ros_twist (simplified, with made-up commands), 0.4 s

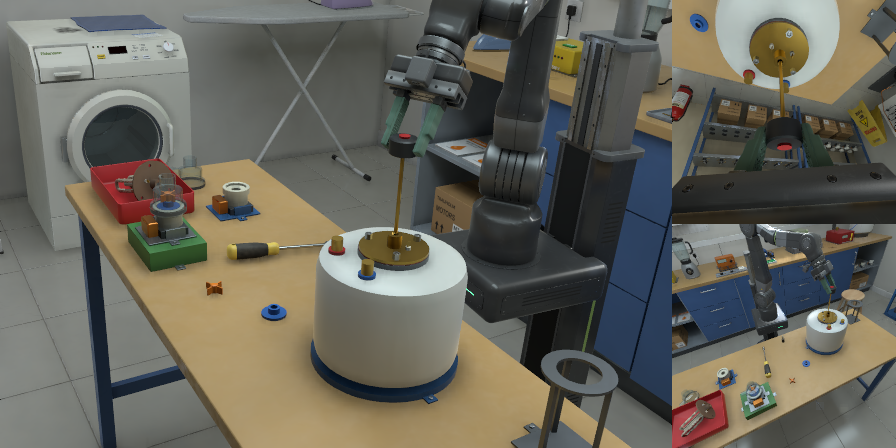R 482 267 360, 50 31 -81, -53 85 -1, 40. Camera 1012 1150 698, -40 -82 -42, -91 42 5

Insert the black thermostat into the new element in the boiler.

twist: {linear: {x: 0.001, y: 0.000, z: -0.023}, angular: {x: 0.00, y: 0.00, z: 0.00}}
gripper: {position: 0.031}
